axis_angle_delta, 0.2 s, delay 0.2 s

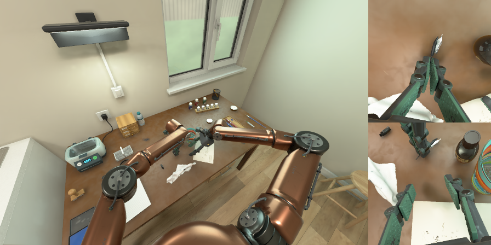R 573 -341 808, 29 49 -82, 87 -50 1, 60. L 626 -246 769, 0 0 -100, 5 -100 0, 3. Camera 198 -44 1532, 61 -38 -70, -53 -85 0

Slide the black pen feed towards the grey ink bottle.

left position: 0.0 0.7 -0.1; gripper: 0.7
